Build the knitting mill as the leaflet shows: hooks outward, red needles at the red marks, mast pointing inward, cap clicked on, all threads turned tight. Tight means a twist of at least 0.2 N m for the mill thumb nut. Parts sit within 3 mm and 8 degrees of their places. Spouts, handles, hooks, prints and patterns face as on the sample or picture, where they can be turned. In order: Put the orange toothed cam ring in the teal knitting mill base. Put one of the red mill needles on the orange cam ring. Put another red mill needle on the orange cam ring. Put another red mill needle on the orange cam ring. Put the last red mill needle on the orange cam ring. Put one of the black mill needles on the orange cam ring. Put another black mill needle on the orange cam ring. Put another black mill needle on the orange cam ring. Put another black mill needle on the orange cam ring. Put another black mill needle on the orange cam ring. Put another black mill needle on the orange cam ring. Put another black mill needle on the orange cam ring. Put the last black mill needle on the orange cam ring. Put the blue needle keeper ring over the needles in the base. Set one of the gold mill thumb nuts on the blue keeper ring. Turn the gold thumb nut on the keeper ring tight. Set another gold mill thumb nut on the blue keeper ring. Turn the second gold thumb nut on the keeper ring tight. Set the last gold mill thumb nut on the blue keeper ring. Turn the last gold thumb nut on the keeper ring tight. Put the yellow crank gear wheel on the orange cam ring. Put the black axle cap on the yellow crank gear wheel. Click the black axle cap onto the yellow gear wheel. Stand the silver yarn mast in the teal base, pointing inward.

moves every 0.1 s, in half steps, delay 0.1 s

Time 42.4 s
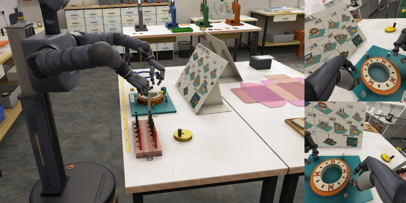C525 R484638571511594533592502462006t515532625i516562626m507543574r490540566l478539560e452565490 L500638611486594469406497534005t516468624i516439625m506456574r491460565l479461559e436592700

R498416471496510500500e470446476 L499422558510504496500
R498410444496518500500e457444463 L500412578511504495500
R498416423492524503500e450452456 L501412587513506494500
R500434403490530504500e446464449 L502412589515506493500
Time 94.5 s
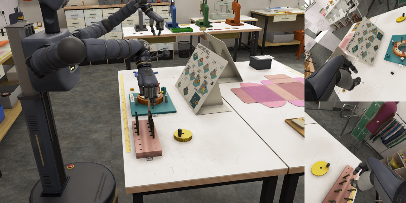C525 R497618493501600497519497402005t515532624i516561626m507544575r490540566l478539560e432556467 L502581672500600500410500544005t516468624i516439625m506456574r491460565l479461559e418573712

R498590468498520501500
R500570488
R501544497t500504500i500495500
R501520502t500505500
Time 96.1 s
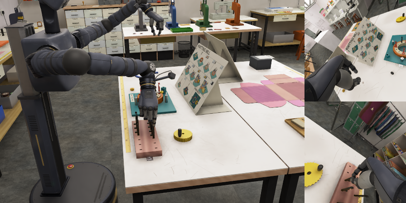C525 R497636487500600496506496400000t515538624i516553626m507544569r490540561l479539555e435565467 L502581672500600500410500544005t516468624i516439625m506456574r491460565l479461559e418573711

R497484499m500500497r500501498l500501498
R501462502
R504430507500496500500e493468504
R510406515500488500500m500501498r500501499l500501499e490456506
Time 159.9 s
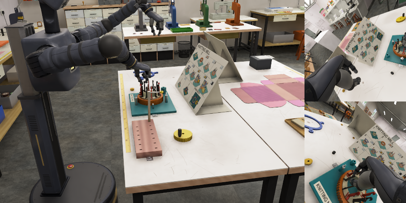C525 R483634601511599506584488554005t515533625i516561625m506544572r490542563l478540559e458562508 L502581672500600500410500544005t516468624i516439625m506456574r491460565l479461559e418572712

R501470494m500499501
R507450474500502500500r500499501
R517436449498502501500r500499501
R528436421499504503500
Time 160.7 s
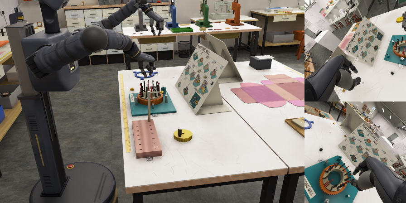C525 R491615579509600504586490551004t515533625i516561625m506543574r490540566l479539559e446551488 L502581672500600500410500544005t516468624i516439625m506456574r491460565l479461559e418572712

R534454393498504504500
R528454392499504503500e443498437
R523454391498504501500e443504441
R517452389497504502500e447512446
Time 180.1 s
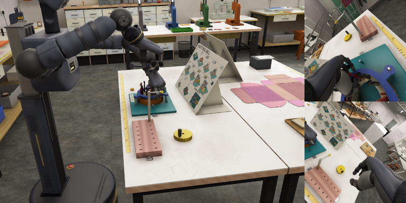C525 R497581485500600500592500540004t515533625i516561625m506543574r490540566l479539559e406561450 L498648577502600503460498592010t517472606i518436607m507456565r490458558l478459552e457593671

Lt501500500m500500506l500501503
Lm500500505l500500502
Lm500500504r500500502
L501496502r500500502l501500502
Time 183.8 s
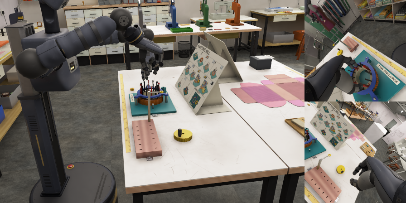C525 R497581485500600500592500540004t515533625i516561625m506543574r490540566l479539559e406561450 L484623601502600501510499599051t515484625i524416626m506417625r490460566l478461560e448585688

L436508608499570503500t500498500i500506500m500505500e453512549
L436520608500570504500t500498500i500505500m500505500
L439542601502566503500t500499500i500502500m500501500
L444564590502558503500t501493499i500504499m500505499r500500498l501500498
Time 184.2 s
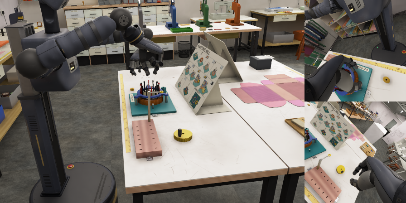C525 R497581485500600500592500540004t515533625i516561625m506543574r490540566l479539559e406561450 L470626624502600499557500582039t515480625i524425626m506427625r490460566l478461560e437588699

L459586569502544503500t500498500i500502500m500501500r501500500l501500500
L475596542502528503500t500493499i500504500m500504499r500500499l500500499
L489580519501514502500t500502500i500500501m500499500r500500501l500500501e492520503
L497552507i500499500
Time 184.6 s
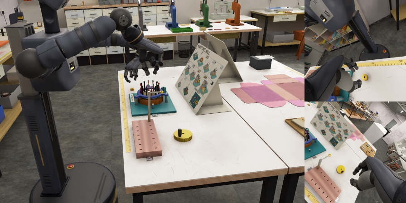C525 R497581485500600500592500540004t515533625i516561625m506543574r490540566l479539559e406561450 L463644636500600500578500563030t515475624i524429625m506430625r490460565l479461559e430594704

L498522501
L497506499
L500500500
hold
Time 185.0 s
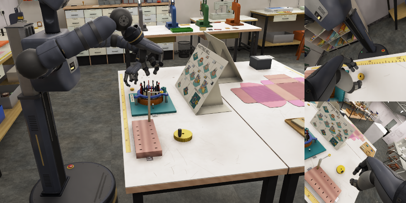C525 R497581485500600500592500540004t515533625i516561625m506543574r490540566l479539559e406561450 L462649637500600500578500562035t515478624i524428625m506428625r490460566l479461560e430596704

hold
hold
L497516499
L496532498
L498536497
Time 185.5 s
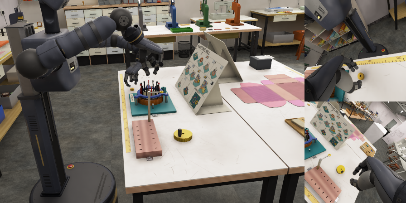C525 R497581485500600500592500540004t515533625i516561625m506543574r490540566l479539559e406561450 L462650637500600500578500562035t515478624i524427625m506428625r490460566l479461560e430596704

L499530498
L500518500
hold
hold
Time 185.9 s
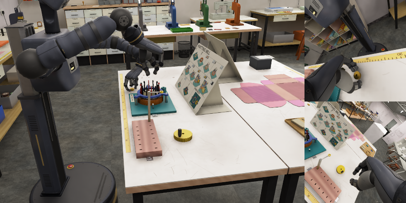C525 R497581485500600500592500540004t515533625i516561625m506543574r490540566l479539559e406561450 L462656636500600500578500562035t515478624i524427625m506428625r490460566l479461560e430599703

Lt500496500i500504500m500503500
Lt500489500i500512500m500511500
Lt500489500i500512500m500511500
Lt500498500i500501500m500501500
Lt500494498i499501499m500501499r500500498l500500499
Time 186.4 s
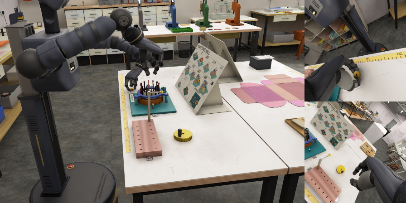C525 R497581485500600500592500540004t515533625i516561625m506543574r490540566l479539559e406561450 L462656636500600500578500562020t515471625i524436626m506436625r490460566l479461560e430599703

Lt501489497i499503498m500503498r500500497l500500497
Li499505498m500505498r500500497l501500497
Li499506499m499506498r500500497
Li499506499r500500497l501499498
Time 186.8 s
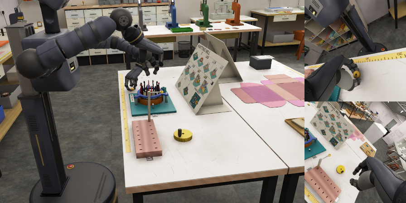C525 R497581485500600500592500540004t515533625i516561625m506543574r490540566l479539559e406561450 L462657636500600500578500562018t515469624i524436625m507435625r490460563l479461557e430599703

Lr500500497l500500498
Lr500500497l500500498
L500498500r500500497l500500498
L499484498500496500500
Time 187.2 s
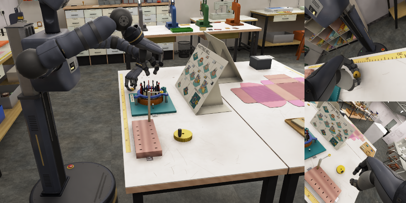C525 R497581485500600500592500540004t515533625i516561625m506543574r490540566l479539559e406561450 L462657636500600500578500562018t515470624i523437625m506436625r490460560l479460555e430599703

L501470497500490500500r500499498l500499498
L507466493500468500500
L516468488500446500500
L517472486500434500500t500490497r499499499l500499499e471484521
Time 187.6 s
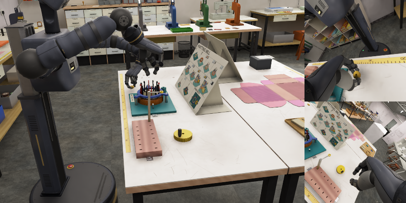C525 R497581485500600500592500540004t515533625i516561625m506543574r490540566l479539559e406561450 L463652635500600500571500571018t515470624i523437625m506436625r490459557l479459552e428597705

L517478486500432500500e469480522
L519480485500432500500
L518482484499434498500r500498499
L518482484499434498500
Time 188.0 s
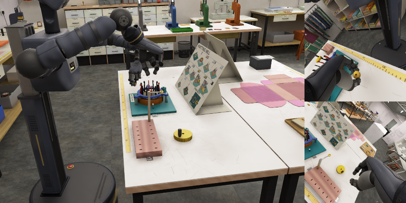C525 R497581485500600500592500540004t515533625i516561625m506543574r490540566l479539559e406561450 L467646632500600501528500596018t515469624i523437625m506436625r490458556l478458551e422594709

L517484486500432500500
L517484486500432500500
L518486484500432500500
L518486484500432500500
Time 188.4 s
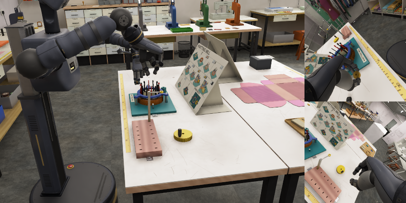C525 R497581485500600500592500540004t515533625i516561625m506543574r490540566l479539559e406561450 L471643629500600501478499598018t515469624i523437625m506436625r490457556l478458551e417591712

L518484484499432498500
L516484485499432498500e513492494
L516486485500432500500
L519486485500430500500
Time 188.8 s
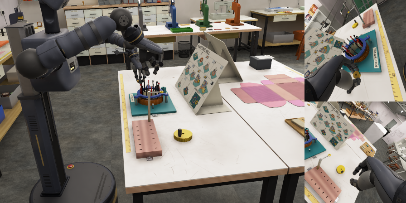C525 R497581485500600500592500540004t515533625i516561625m506543574r490540566l479539559e406561450 L475640626500600500433500575018t515469624i523437625m506436625r490457556l478458551e417590712

L521486484500430500500
L519486485500432500500
L518484484500432500500
L518486484500432500500
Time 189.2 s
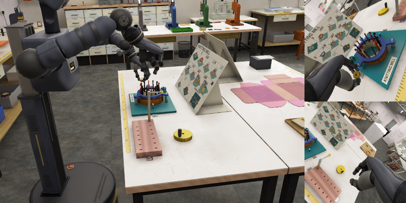C525 R497581485500600500592500540004t515533625i516561625m506543574r490540566l479539559e406561450 L479637622500600500405500532018t515469624i523437625m506436625r490457556l478458551e427592706

L519486485500432500500e570504439
L519488485500432500500e568502435
L518490484500432500500e567496426
L518492484501432502500e562482427
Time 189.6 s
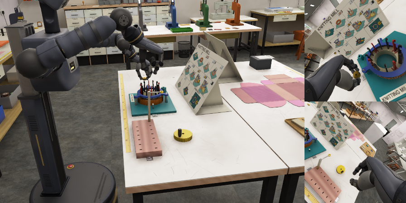C525 R497581485500600500592500540004t515533625i516561625m506543574r490540566l479539559e406561450 L483634619500600500402500482018t515469624i523437625m506436625r490457556l478458551e442593694

L518494484501432502500e556460431
L515504486500438500500e544458436
L512514490502448499500e533468448
L508522495500470500500e518478469
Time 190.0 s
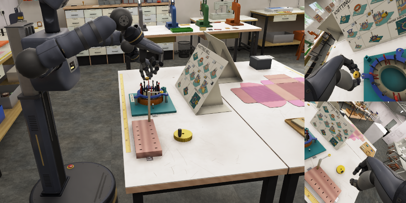C525 R497581485500600500592500540004t515533625i516561625m506543574r490540566l479539559e406560450 L487633616500600500422500437018t515469624i523437625m506436625r490457556l478458551e454587679

L503522498500490500500e507488488
L500514500500498500500
hold
hold
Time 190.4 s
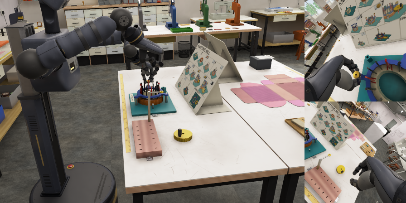C525 R497581485500600500592500540004t515533625i516561625m506543574r490540566l479539559e406561450 L488637615500600500432500427018t515469624i523437625m506436625r490457556l478458551e456584675

hold
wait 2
L498502501
L499506498e502488499
L499508498e502482496
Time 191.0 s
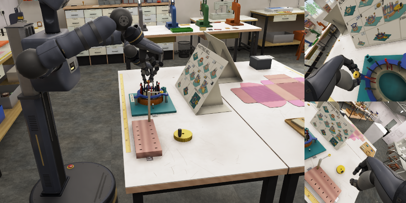C525 R497581485500600500592500540004t515533625i516561625m506543574r490540566l479539559e406561450 L488638615500600500432500427018t515469624i523437625m506436625r490457556l478458551e456585675

L500508500e501484497
L500508500e502490499
L500508500e501490497
L500508500e501488497
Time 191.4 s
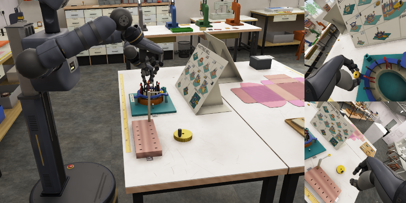C525 R497581485500600500592500540004t515533625i516561625m506543574r490540566l479539559e406560450 L488639615500600500432500427018t515469624i523437625m506436625r490457556l478458551e456581674

Re498500501 L500504500e503486498
L500504500
hold
hold
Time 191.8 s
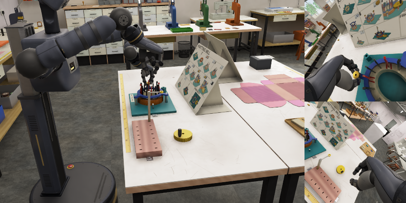C525 R497581485500600500592500540004t515533625i516561625m506543574r490540566l479539559e406560450 L488640615500600500432500427018t514469624i523437625m506436625r490457556l478458551e457579674

hold
L499502503500518500500t501488496i499505498m501506498e493476512
L499502506500536500500t502479493i499509497m500510496r500500501e484464527
L499502506500556500500t503476491i499511496m500511495
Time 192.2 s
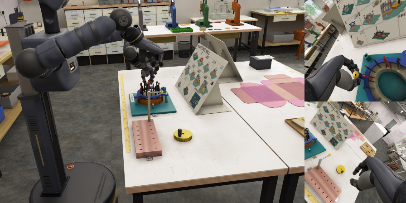C525 R497581485500600500592500540004t515533625i516561625m506543574r490540566l479539559e405560450 L488640615500600500428500430017t514469624i523437625m506436625r490457556l478458551e456577675

L500500504501570502500t502475491m500511496
L500500504500578500500r500500499
L500500504500578500500
L500500504500572500500
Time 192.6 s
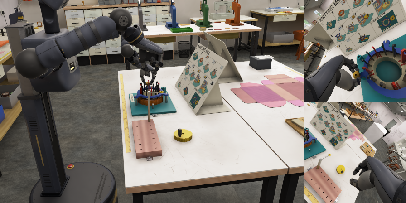C525 R497581485500600500592500540004t515533625i516561625m506543574r490540566l479539559e405560450 L488640615500600500404500472016t515469624i524438625m507437624r490457556l478458551e449574686

L500500504500558500500t501481494i498508498m499509497
L502500503499534498500t500494498i499503499m500503499
Lt500501500i500499500m500499500
L501500502500502500500t499502500i500498500m500498500
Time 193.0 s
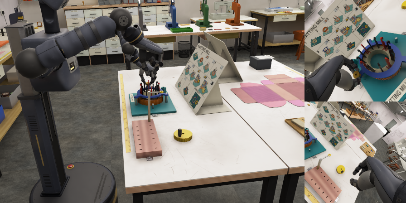C525 R497581485500600500592500540004t515533625i516561625m506543574r490540566l479539559e406560450 L488640615500600500401500513017t516469624i524437625m506436625r490457556l478459551e441575695

L501500502t499503500i500497500m500497500
L501500502t499504500i500496500m500496500
Lt499506500i500495500m500495500r500502504l500500503
Li500496500r500501504l500501503
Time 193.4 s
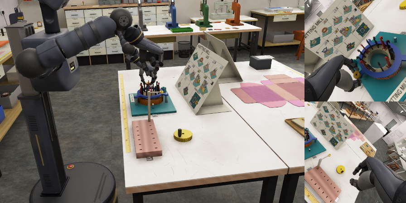C525 R497581485500600500592500540004t515533625i516561625m506543574r490540566l479539559e406560450 L488640615500600500401500514025t516473624i524434625m507433625r490457556l478459551e441575695

Li500497500r500502507l501502506
Lm500499500
Lr500500503l500500503
Li499499500r500500502l500500502
